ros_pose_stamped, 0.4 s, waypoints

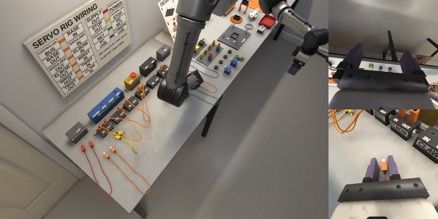R -56 -273 806, -48 -74 -46, -84 55 0, 25. L 402 198 944, 0 0 -100, 0 -100 0, 94. Base. Camera 340 -798 1760, -32 40 -86, 79 62 0
right_pose: {position: {x: -0.0564, y: -0.2733, z: 0.8064}, orientation: {x: 0.406, y: -0.753, z: 0.248, w: 0.454}}
right_gripper: {position: 0.0248}
left_pose: {position: {x: 0.4023, y: 0.1976, z: 0.9438}, orientation: {x: -1.000, y: 0.000, z: 0.000, w: 0.000}}
left_gripper: {position: 0.0940}
base: {forward: 0.0000, left: 0.0000, turn_left: 0.000}

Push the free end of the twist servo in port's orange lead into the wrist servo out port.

right_pose: {position: {x: -0.0562, y: -0.2730, z: 0.8042}, orientation: {x: 0.409, y: -0.757, z: 0.242, w: 0.449}}
right_gripper: {position: 0.0000}
left_pose: {position: {x: 0.4028, y: 0.1975, z: 0.9437}, orientation: {x: -1.000, y: 0.000, z: 0.000, w: 0.000}}
base: {forward: 0.0000, left: 0.0002, turn_left: 0.000}
